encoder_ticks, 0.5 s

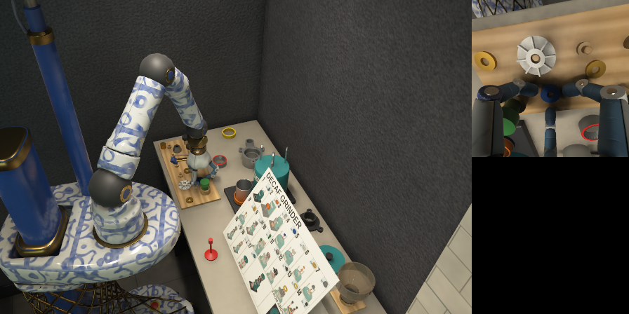R joints -59 42 -4 117 6 21 -18, 289 331 819, 1 -1 -100, 36 93 0, 42, tips 0 -29 133, 25 14 132, -25 14 132. Torso joints 576. Base. Camera 330 -799 1957, 6 74 -67, 100 -6 2
1375,2531,2001,3378,2120,2285,1838,42,0,-29,133,25,14,132,-25,14,132,576,0,0,2048

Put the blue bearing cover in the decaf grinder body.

1379,2548,2004,3375,2120,2270,1837,39,0,-26,133,23,13,132,-23,13,132,576,0,0,2048
